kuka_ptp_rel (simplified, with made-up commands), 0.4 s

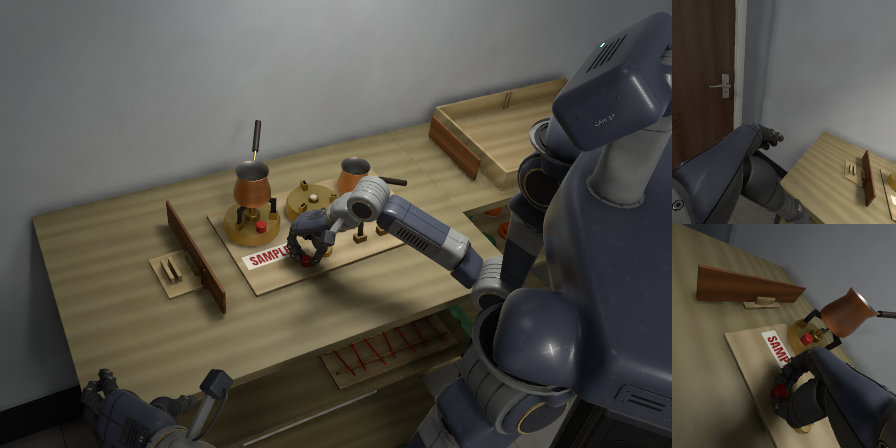R joints 23 10 -21 100 -1 -72 8, 503 -234 29, 0 0 -100, 99 -15 0, 16, tips 15 32 124, 24 63 125, 6 62 124, -10 40 60, -21 39 54. L joints 42 32 -2 99 60 -89 10, 521 311 268, 31 -72 -62, -95 -24 -20, 96, tips 15 12 123, 21 -106 124, 4 -106 125, -13 -107 122, -28 -104 102. Torso joints 577. Base. Camera 160 736 1052, 21 -72 -67, -93 -35 8

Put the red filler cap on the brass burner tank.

R: PTP_REL {A1 5.31, A2 5.75, A3 2.60, A4 1.35, A5 15.21, A6 -7.67, A7 -20.69}
R: GRIP(1.3)
R: SET_ring({ring_x -0.8, ring_y 1.5, ring_z -2.9})
R: SET_little({little_x -0.4, little_y 1.1, little_z -1.9})
